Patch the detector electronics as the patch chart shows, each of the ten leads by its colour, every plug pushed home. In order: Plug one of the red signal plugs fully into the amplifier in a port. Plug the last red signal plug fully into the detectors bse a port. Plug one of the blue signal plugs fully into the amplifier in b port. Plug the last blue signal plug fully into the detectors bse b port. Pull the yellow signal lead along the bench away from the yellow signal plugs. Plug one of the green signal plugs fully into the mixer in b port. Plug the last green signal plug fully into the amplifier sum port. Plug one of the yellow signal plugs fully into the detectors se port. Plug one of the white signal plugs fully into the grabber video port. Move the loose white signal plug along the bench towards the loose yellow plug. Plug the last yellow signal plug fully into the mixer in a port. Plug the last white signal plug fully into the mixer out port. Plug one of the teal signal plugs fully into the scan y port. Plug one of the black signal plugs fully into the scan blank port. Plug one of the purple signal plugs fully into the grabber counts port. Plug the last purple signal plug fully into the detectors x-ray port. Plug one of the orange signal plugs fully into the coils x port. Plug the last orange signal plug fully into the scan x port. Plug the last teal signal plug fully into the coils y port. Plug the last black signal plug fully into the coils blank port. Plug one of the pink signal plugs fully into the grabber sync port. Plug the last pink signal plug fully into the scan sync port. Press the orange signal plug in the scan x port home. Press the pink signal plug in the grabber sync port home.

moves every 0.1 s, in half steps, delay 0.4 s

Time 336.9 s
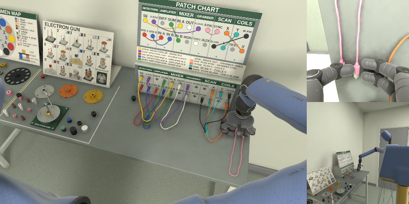C549 R594747414513598513407508536013t500482658i515517660m485518660e614615310

Rt500504501i500495500
Rt500500501i500495500m500499500
Rt500498500i500495500m500500499
Rt500499500i500499500m500499500
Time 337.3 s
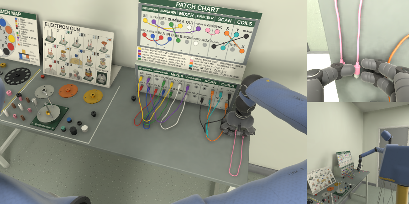C549 R594747414513598513407508536009t500484658i515515660m485516660e614615310

Rt500502499i500499499m500497499
Rt500505499i500498498m500496499
Rt500505498i500497498m500496498
Rt500505498m500495498
